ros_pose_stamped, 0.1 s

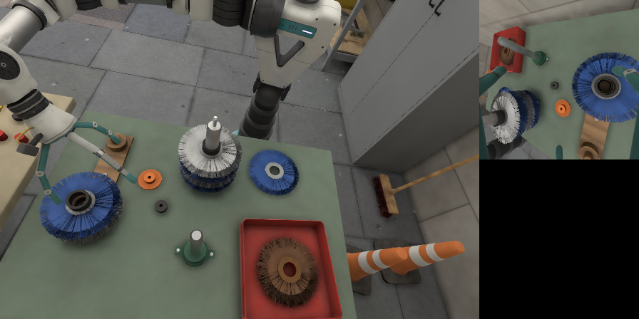R 558 -367 192, 11 50 -86, -19 -84 -51, 175, tips 0 -118 185, 102 59 184, -102 59 184. Base. Camera 785 -73 782, -54 3 -84, -21 96 17
pose: {position: {x: 0.5577, y: -0.3674, z: 0.1920}, orientation: {x: -0.958, y: 0.108, z: -0.025, w: 0.264}}
gripper: {position: 0.1749}
thumb: {thumb_x: 0.0000, thumb_y: -0.1183, thumb_z: 0.1853}
index: {index_x: 0.1023, index_y: 0.0593, index_z: 0.1843}
middle: {middle_x: -0.1024, middle_y: 0.0595, middle_z: 0.1844}
base: {forward: 0.0000, left: 0.0000, turn_left: 0.000}

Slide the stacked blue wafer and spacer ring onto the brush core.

pose: {position: {x: 0.5845, y: -0.4003, z: 0.1777}, orientation: {x: -0.970, y: 0.191, z: -0.029, w: 0.144}}
thumb: {thumb_x: 0.0000, thumb_y: -0.1184, thumb_z: 0.1852}
index: {index_x: 0.1027, index_y: 0.0597, index_z: 0.1845}
middle: {middle_x: -0.1025, middle_y: 0.0596, middle_z: 0.1843}
